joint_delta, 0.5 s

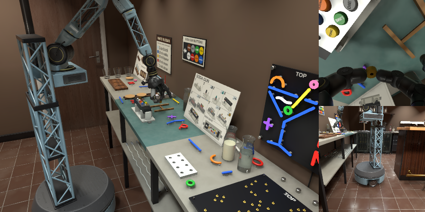R joints 37 38 -1 119 -14 9 -49, 550 -393 1007, 17 -19 -97, 90 43 7, 15, tips 0 -21 158, 30 100 174, 0 18 160, -30 95 176. Torso joints 680. Base. Camera -292 -1567 1554, 54 76 -37, 81 -58 0

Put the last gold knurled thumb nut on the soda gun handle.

R422443389608553476614485t500503499i500496502m500494497r500501500 B500500500
